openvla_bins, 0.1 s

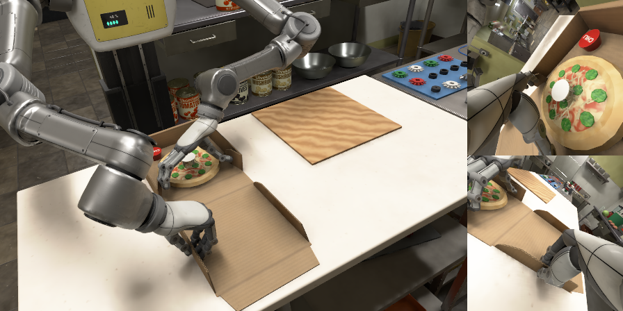R -77 180 692, 8 80 60, 88 -34 33, 0, tips 17 38 133, 24 51 134, 6 52 134, -12 52 131. L -87 52 879, 22 91 34, 83 -36 43, 104, tips 6 38 115, 25 -142 112, 7 -143 112, -11 -143 109. Base. Camera 579, -8 -80 -60

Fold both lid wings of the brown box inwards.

128 128 128 128 128 128 0 128 128 128 128 128 128 128 130 129 128 128 128 126 128 128 128 128 128 255 128 128 128 128 128 128 128 128 128 128 128 128 128 128 128
